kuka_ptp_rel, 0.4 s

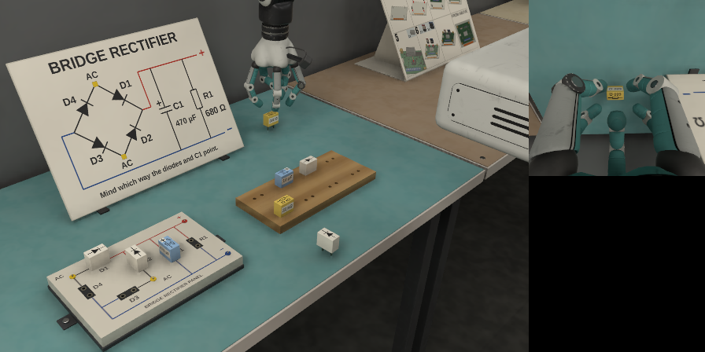R joints 9 82 44 1 55 -45, 759 -106 84, 0 2 -100, 81 59 1, 46, tips 0 -37 146, 35 -11 147, 21 28 146, 12 -17 93, -32 -10 146. Torso joints 863. Camera -124 735 632, 62 -58 -53, -67 -74 1

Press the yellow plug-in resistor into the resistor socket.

PTP_REL {A1 0.17, A2 0.27, A3 -0.39, A4 0.00, A5 0.12, A6 -0.17}
GRIP(46.0)
